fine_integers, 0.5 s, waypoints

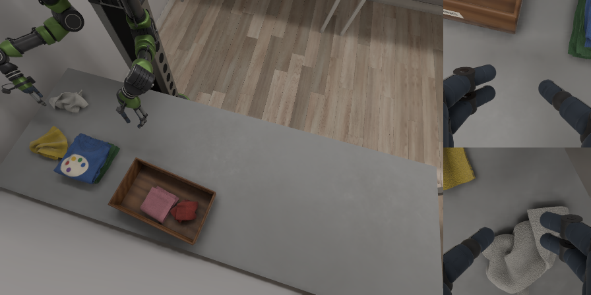R 395 -312 908, 12 -5 -99, -50 -87 -2, 44, tips 0 -31 145, 12 30 147, -12 30 146. L 413 273 1020, 42 1 -91, 1 -100 0, 42, tips 0 30 146, 12 -29 147, -12 -29 147. Base. Camera 703 752 1835, -33 -9 -94, -28 96 1
39481,-31197,90772,30135,-8004,2036,4422,0,-3121,14541,1152,3032,14690,-1151,2989,14634,41342,27303,102023,-30622,-175,-6755,4157,0,3007,14567,1151,-2856,14650,-1152,-2865,14676,0,0,0

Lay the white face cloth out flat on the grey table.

36538,-32287,88310,30191,-8656,9,4409,0,-3075,14581,1152,2966,14726,-1152,3064,14648,41340,27299,102028,-30623,-177,-6754,4212,0,3033,14571,1151,-2885,14715,-1151,-2917,14711,1,3,1
